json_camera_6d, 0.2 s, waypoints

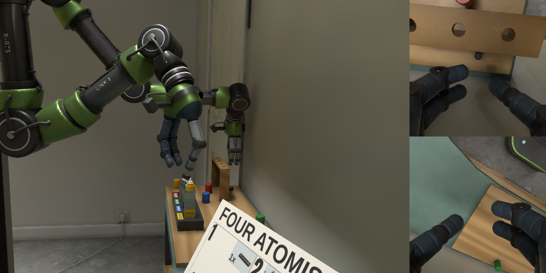R -46 49 769, -3 99 16, -69 -14 71, 28, tips 0 -23 145, 12 22 146, -12 22 147. L 100 84 1374, -2 99 10, -14 -10 98, 20, tips 0 19 145, 12 -18 146, -12 -18 147. Base. Camera 1251, 3 -99 -16
{"right": {"position": [-0.046, 0.049, 0.769], "rotation": [-0.725, 0.094, -0.682, -0.688, -0.136, 0.713], "gripper": 0.028, "thumb": [0.000, -0.023, 0.145], "index": [0.012, 0.022, 0.146], "middle": [-0.012, 0.022, 0.147]}, "left": {"position": [0.100, 0.084, 1.374], "rotation": [-0.990, -0.003, -0.143, -0.142, -0.103, 0.985], "gripper": 0.020, "thumb": [0.000, 0.019, 0.145], "index": [0.012, -0.018, 0.146], "middle": [-0.012, -0.018, 0.147]}, "base": [0.000, 0.000, 0.000]}

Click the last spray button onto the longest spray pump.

{"right": {"position": [-0.046, 0.049, 0.769], "rotation": [-0.725, 0.093, -0.682, -0.688, -0.136, 0.713], "gripper": 0.028, "thumb": [0.000, -0.023, 0.145], "index": [0.012, 0.022, 0.146], "middle": [-0.012, 0.022, 0.147]}, "left": {"position": [0.099, 0.122, 1.380], "rotation": [-0.990, -0.002, -0.143, -0.142, -0.099, 0.985], "gripper": 0.020, "thumb": [0.000, 0.019, 0.145], "index": [0.012, -0.018, 0.147], "middle": [-0.012, -0.018, 0.147]}, "base": [0.000, 0.000, 0.000]}
